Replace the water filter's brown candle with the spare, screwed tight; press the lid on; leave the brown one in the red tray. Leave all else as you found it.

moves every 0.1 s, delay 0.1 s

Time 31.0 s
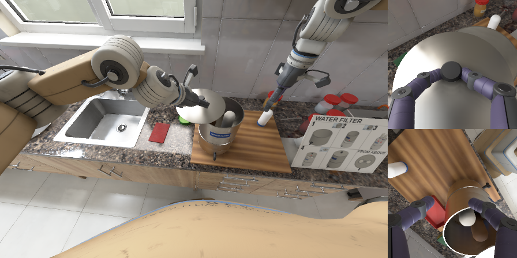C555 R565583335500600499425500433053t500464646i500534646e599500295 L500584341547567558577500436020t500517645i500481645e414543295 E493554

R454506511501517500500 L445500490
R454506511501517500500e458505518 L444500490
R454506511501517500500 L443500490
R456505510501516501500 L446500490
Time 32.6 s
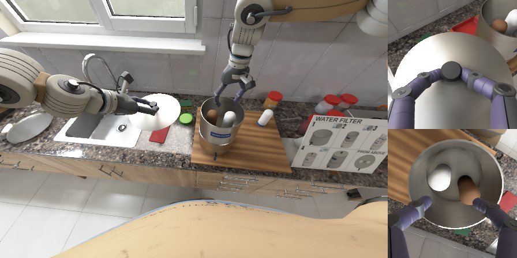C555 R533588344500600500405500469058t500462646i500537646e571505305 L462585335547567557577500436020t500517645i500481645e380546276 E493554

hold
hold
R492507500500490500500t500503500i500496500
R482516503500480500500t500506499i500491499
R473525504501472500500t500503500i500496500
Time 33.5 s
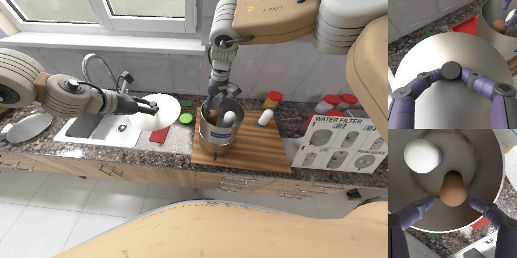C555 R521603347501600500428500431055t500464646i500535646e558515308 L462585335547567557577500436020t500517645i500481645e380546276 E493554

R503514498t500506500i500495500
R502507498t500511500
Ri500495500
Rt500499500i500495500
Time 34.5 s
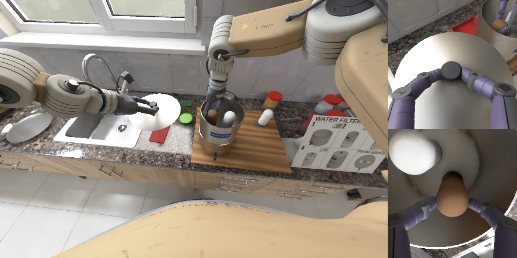C555 R521608347500600500428500430040t500472645i500529646e557517309 L462585335547567557577500436020t500517645i500481645e380546276 E493554

Rt500532487i500457479
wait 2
R501502498
R501504498500498500500
R501504498500491500500
R501503498500483500500
R501503498500473500500
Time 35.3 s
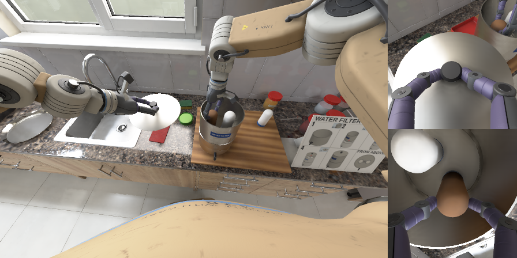C555 R521608348500600501437500422040t500472645i500529646e557517309 L462585335547567557577500436020t500517645i500481645e380546277 E493554

R501503498500464500500e496502500
R501502498500454500500e497505501
R501501498500445500500e497505501
R501500498500441500500
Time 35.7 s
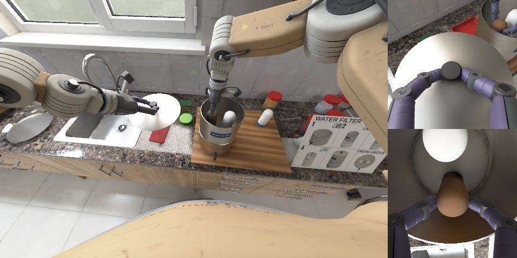C555 R521608347499600500495500400040t500472645i500529646e557516309 L462585335547567557577500436020t500517645i500481645e380546277 E493554

R501499498500440500500e496501500
R501499498500441500500e497504501
R501499498500442500500e497504501
R501499498501442500500e497502500
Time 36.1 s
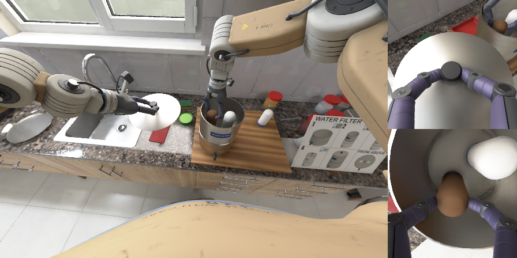C555 R521608347500600499574500433040t500472645i500529646e557516309 L462585335547567557577500436020t500517645i500481645e380546276 E493554

R502499498501442500500t500530487i500458480e497501500
R502499498500442500500e497502500
R501499498500443500500t500528489i500461483e496502500
R502499498500442500500t500523492i500468488e497502500
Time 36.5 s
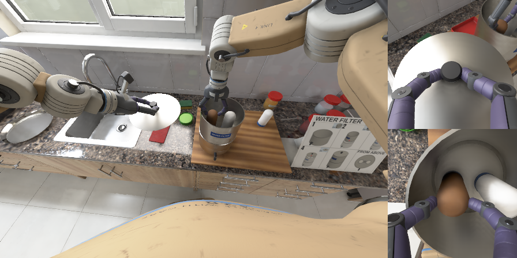C555 R521608347500600500599500512040t500472645i500529646e557516309 L462585335547567557577500436020t500517645i500481645e380546276 E493554

R502499499500442500500t500519494i500472491
R502499499500441500500t500517495i500476493
R502499499500445500500t500512497i500483496
R502499499500468500500t500504499i500494499
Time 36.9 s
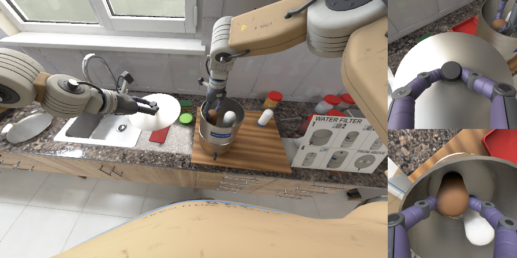C555 R521608347500600500557500582041t500471646i500529646e555513307 L462585335547567557577500436020t500517645i500481645e380546277 E493554

R502499499500493500500t500499500i500501500
R501496499500522501500t500498500i500503500
R501492499500544501500t500496500i500504500
R502490498500555500500
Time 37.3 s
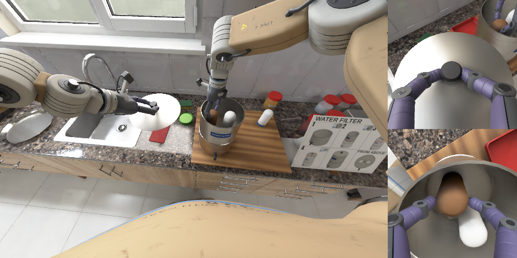C555 R521607347500600500567500574046t500469646i500531646e555513307 L462585335547567557577500436020t500517645i500481645e380546276 E493554

R502491498500558500500t500497500i500503500
R501495497500558500500t500498500
R501498498500558500500
R502499498500558500500
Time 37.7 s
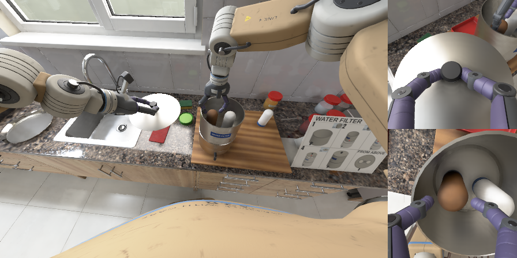C555 R521604347499600500599501487053t500465646i500534646e558516309 L462585335547567557577500436020t500517645i500481645e380546276 E493554

R502499498500558500500
R502499498500558500500e496505501
R501499498500557500500e496499499
R501499497500558500500e495501500
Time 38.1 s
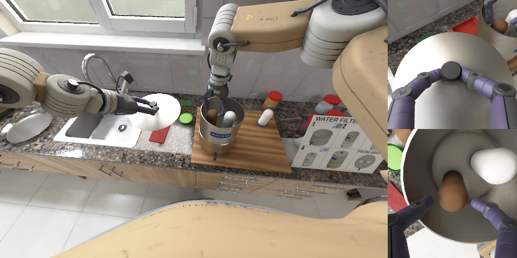C555 R521604347499600500555500416053t500465646i500534646e559518309 L462585335547567557577500436020t500517645i500481645e380546276 E493554

R501499498500558500500e495503500
R502502498500558500500e495503500
R502505498500559500500i500499500
R501507498500559500500t500505500i500492499e496507501
